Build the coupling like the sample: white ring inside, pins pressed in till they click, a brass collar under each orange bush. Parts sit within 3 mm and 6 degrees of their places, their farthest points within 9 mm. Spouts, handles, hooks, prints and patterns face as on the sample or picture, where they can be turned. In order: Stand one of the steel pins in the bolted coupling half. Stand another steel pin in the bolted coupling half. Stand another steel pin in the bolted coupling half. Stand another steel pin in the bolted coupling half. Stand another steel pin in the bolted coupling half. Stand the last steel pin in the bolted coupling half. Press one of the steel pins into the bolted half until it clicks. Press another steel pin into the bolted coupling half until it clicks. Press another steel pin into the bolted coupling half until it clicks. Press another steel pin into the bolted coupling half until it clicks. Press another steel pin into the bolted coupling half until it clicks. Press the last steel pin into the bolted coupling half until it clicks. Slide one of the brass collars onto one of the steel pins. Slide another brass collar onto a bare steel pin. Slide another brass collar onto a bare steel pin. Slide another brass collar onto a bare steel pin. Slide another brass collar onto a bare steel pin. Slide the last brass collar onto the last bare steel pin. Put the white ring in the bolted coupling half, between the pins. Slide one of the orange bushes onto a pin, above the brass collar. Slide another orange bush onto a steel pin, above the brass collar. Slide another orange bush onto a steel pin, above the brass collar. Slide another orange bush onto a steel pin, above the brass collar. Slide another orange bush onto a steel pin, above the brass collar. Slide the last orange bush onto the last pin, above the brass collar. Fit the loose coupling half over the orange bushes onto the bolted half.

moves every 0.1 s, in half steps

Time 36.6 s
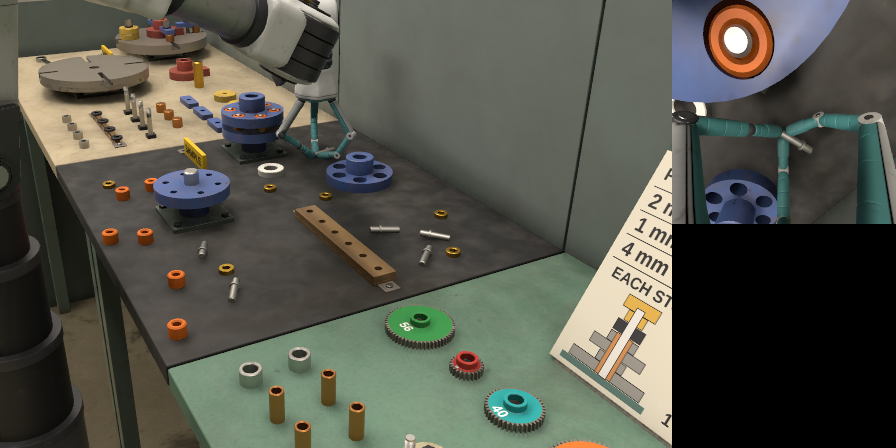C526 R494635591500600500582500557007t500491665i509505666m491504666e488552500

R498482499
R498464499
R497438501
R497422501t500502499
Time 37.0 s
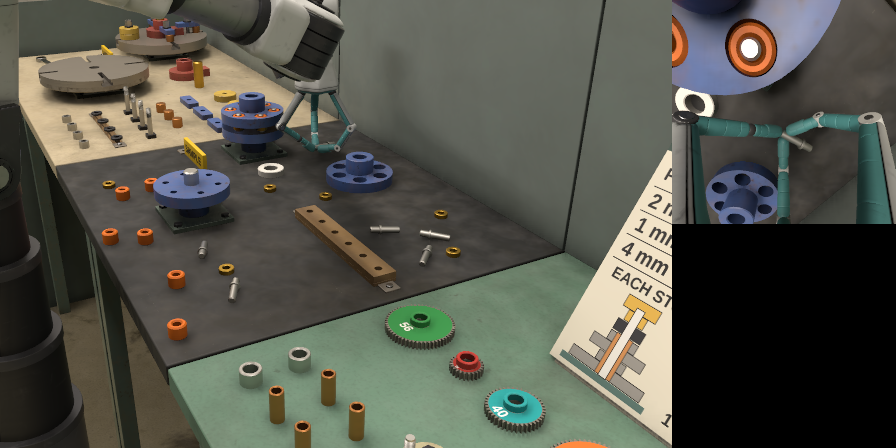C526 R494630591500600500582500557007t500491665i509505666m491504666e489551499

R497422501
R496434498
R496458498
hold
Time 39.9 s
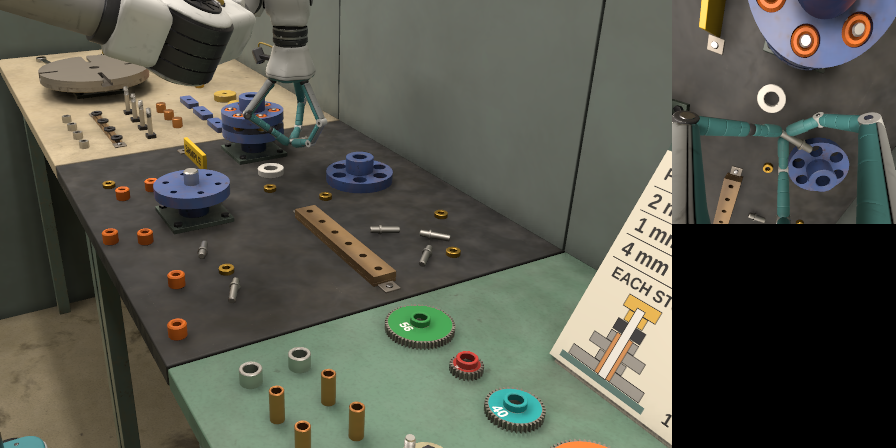C526 R484620568500600500595500531007t500491666i509505666m491504666e455547480

hold
R480490487506508510500
R460482469513518523500
R431470442521534541500
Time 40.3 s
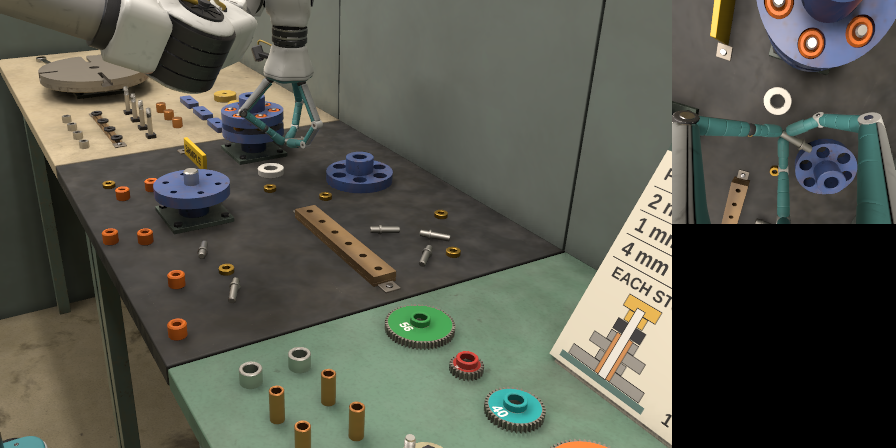C526 R480618565493600504597505526007t500491666i509505666m491504666e456549477

R410458423526544557500
R393452407528552570500e507568342
R383448402525554580500e491572333
R378450399522552585500e477572334
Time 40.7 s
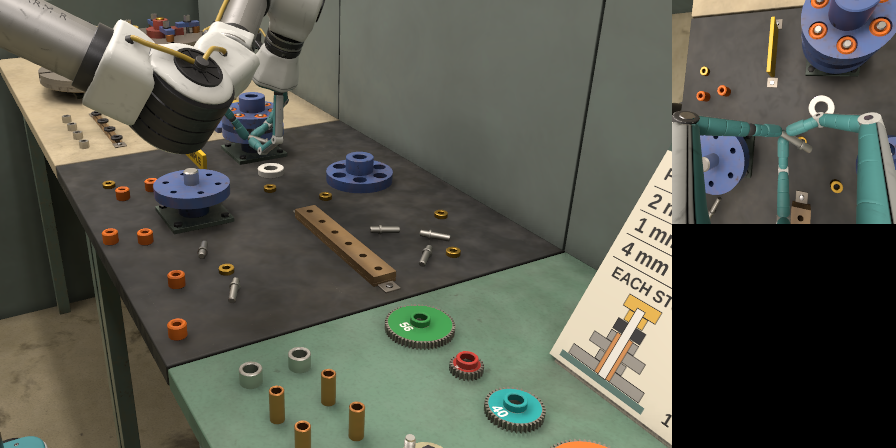C526 R465612555467592521594533505007t500491666i509505666m491504666e458559453

R375450399516550591500e460570339
R374452401513546594500
R373456403508540598500
R376466407504534596500
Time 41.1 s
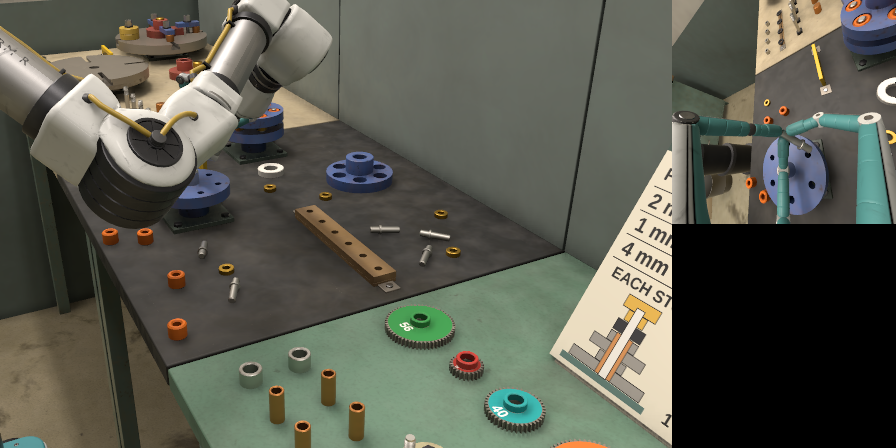C526 R441603538433561543562577487007t500491666i509505666m491504666e450570428

R385480414503528591500i493498497
R415508439501518569500
R447534464m507498497
R475536487500504521500
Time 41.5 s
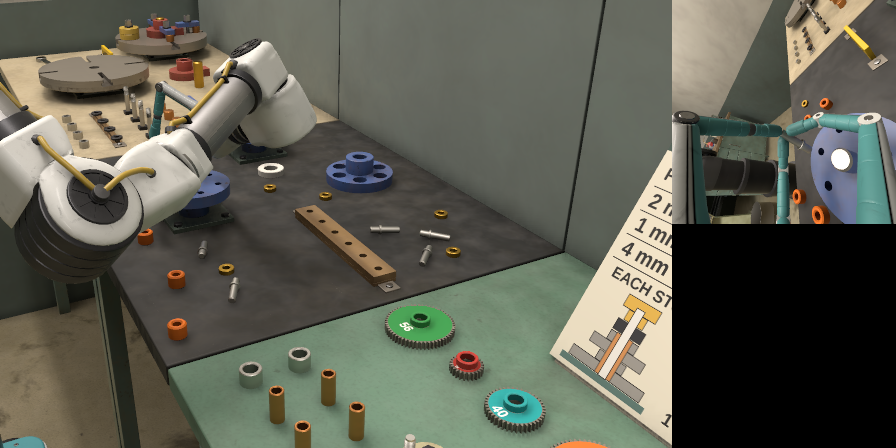C526 R428601529421535551531594483007t500491666i509505666m491504666e440577413

hold
hold
R496502500500498500500
hold
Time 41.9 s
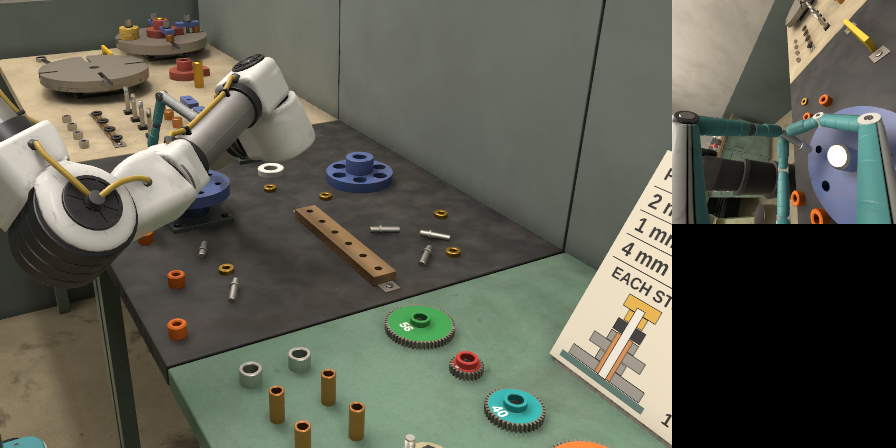C526 R426604529420532551527595483007t500491666i509505666m491504666e438578412

hold
hold
R502502505
R505506507
R505510507
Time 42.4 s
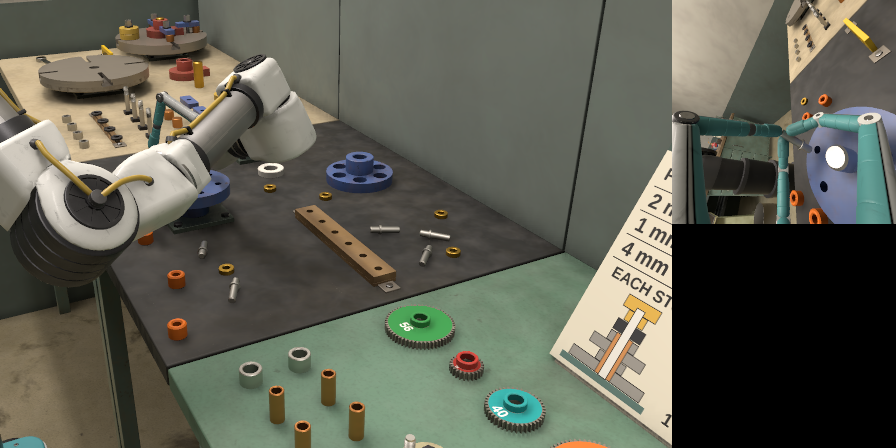C526 R427605529420532550527595483007t500491666i509505666m491504666e438578413

R502510505
R499508502
R497508501
R497506501
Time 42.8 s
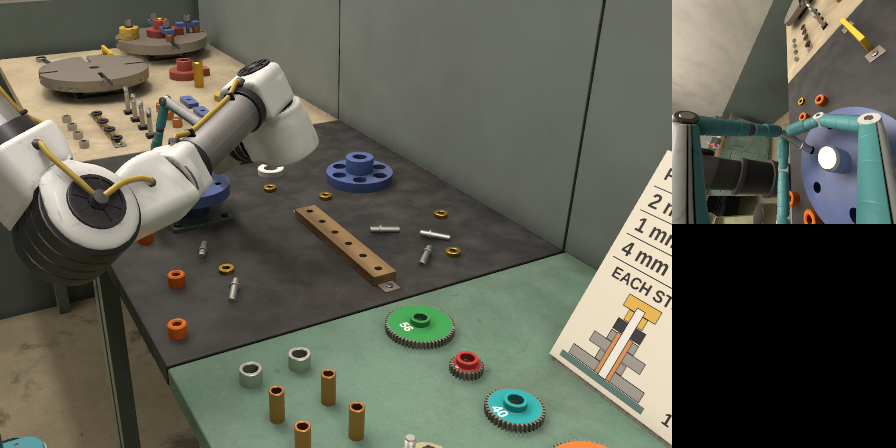C526 R427607530420532550527595483007t500491666i509505666m491504666e438579414

R496506503t500502498
R500502500
R505500496
R510498490t500502499
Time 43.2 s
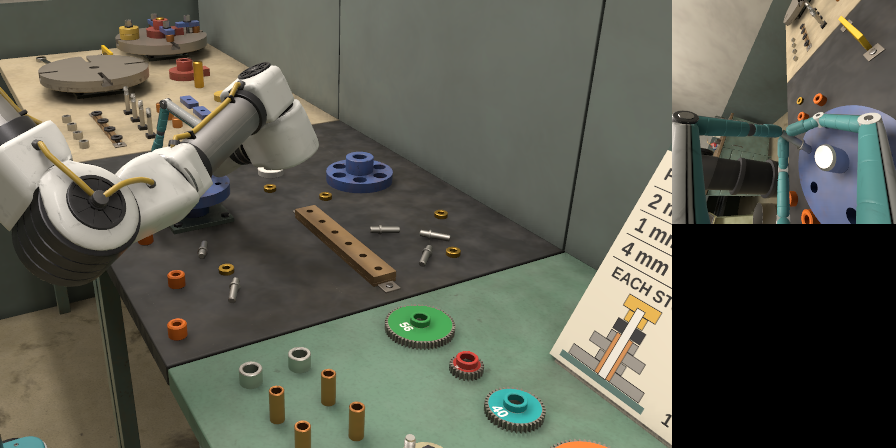C526 R428608530420532550527595483007t500491665i509505666m491504666e438579414

R514498487
R511502488
R508508490
R504512493
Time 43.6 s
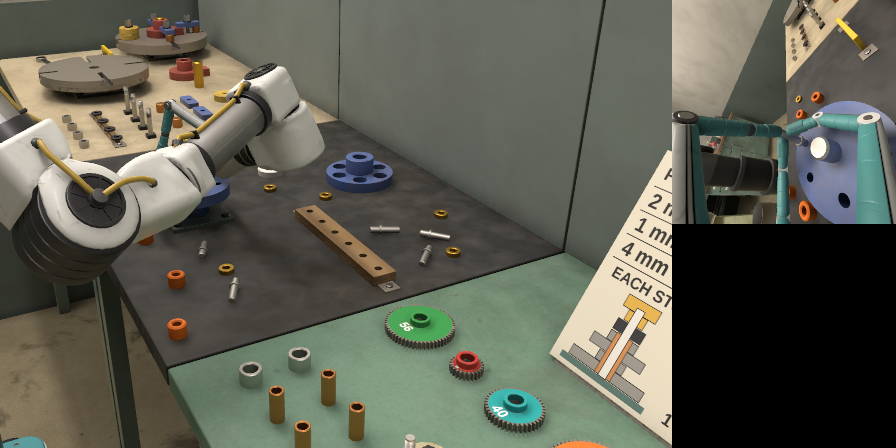C526 R430608528420532551528595483007t500491665i509505667m491504667e439578414

R502514496t500502500m507499496
R499512497
hold
hold
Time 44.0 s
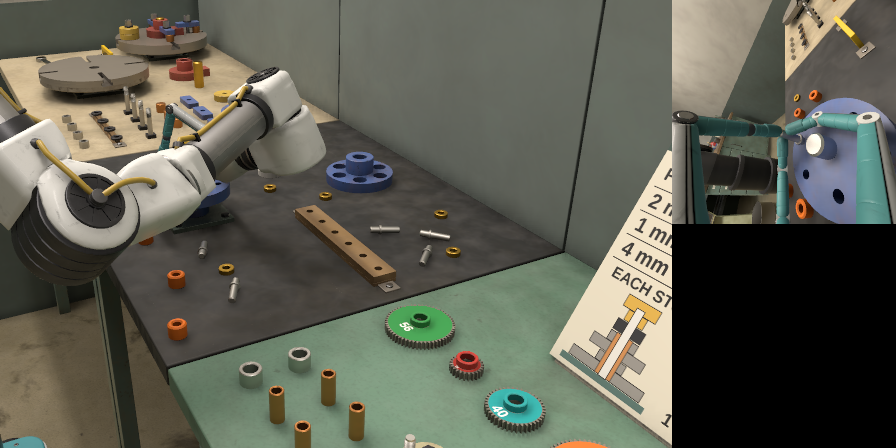C526 R430609528420532551528595483007t500490665i509504667m491503667e438578414

R498502499t500502500i494500497m506500497
R498498499t500501500i498500499m502500499
R498496499t500499500i501500500m499500500
R498490499i501501500m499501500
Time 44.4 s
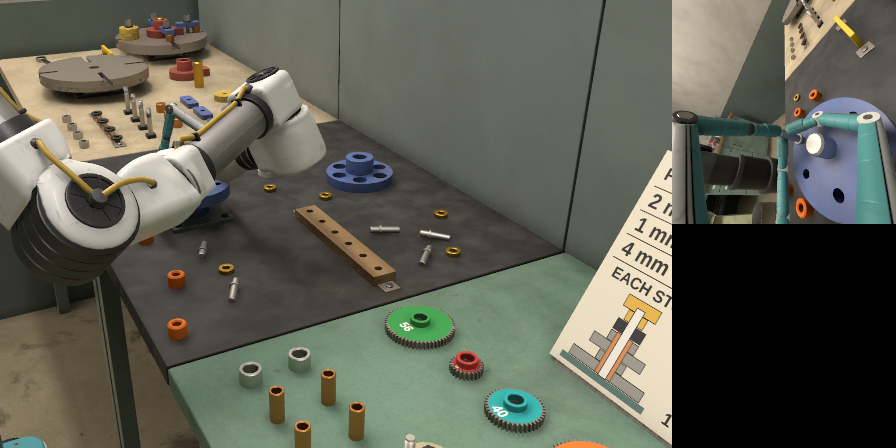C526 R430609527420533551528595483007t500490665i510504667m490503667e438578413

R497482501t500498500i502501500m498501500
R497470501t500500499i500500499m500500499
R497452501502500496500t500497500i502501500m497501500
R499438497507498492500t500492501i507505500m493505500
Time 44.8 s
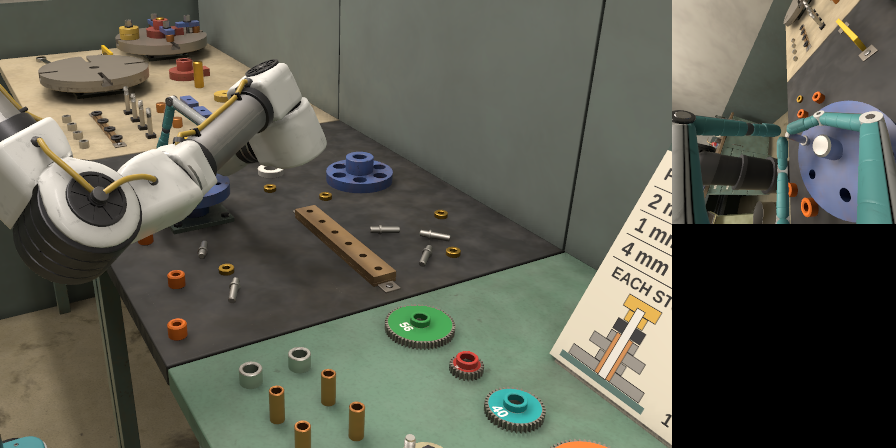C526 R430605527420533551528595483011t500488665i511505667m489504667e439577413

R502442492523488474500t500492502m493506501
R504456484540478456500
R507478479553466440500t500498501i501502500
R509494475560460432500
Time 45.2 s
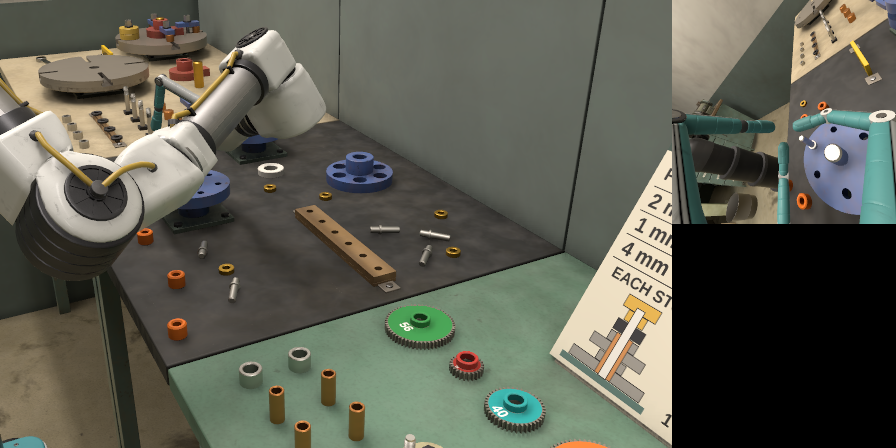C526 R431598525422539549546589502028t500480667i518510667m482510667e441575410

R509504475561456431500
R509510475561452431500
R509510475560450432500
R511512476560446432500
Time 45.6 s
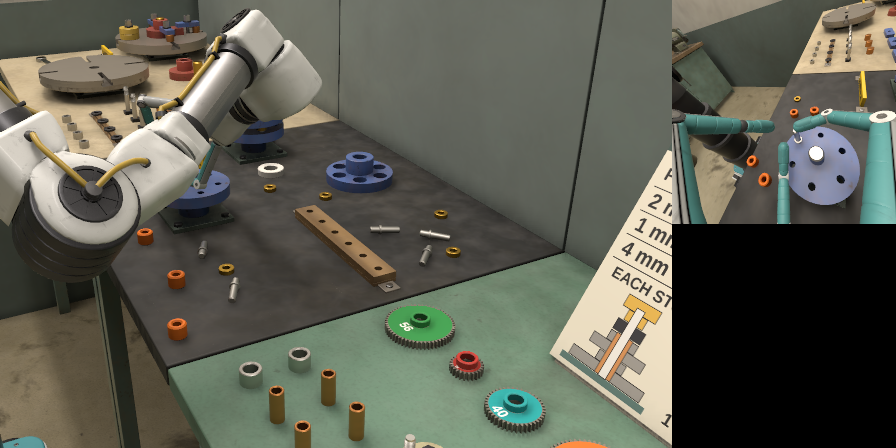C526 R434600521428552546569559542028t500480667i518510667m482510667e440574409

R509512475557442433500
R509512475554440434500
R509510475553436436500
R509510475551434437500
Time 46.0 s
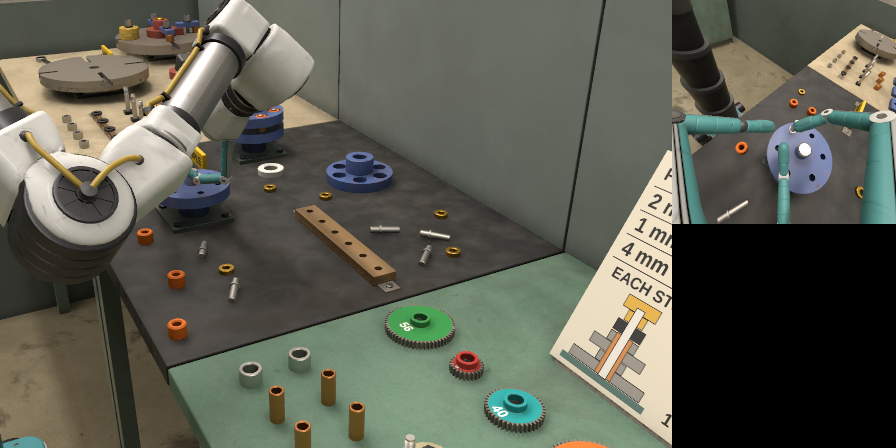C526 R436603517434562542566522572028t500480667i518510667m482510667e440574407

R511510476550432438500
R509510475548428437500
R509512475546426441500
R508512477543424442500
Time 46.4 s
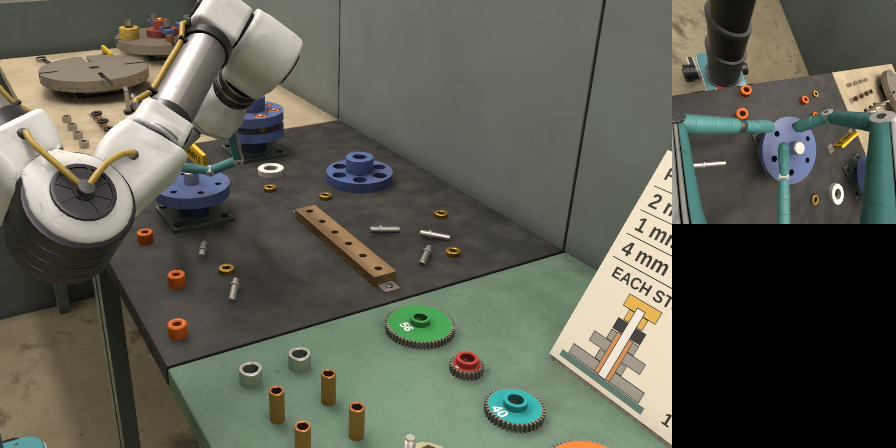C526 R438606512443573537530477593028t500480667i518510667m482510667e440573405

R510512478541422442500
R508512477538420443500
R508512477536416447500
R506512476533414448500
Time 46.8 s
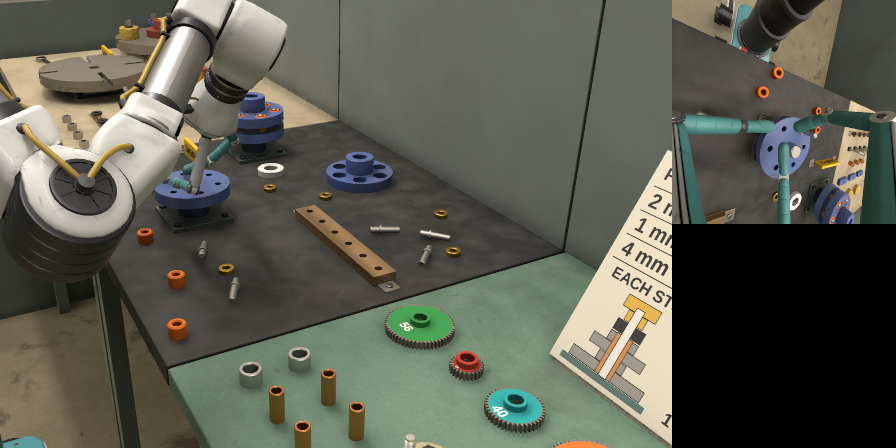C526 R441608509451581532486456589028t500480667i518510667m482510667e441571403

R509512475530412450500
R509512475527412451500e504490489
R509512475526410453500
R508512477522408455500
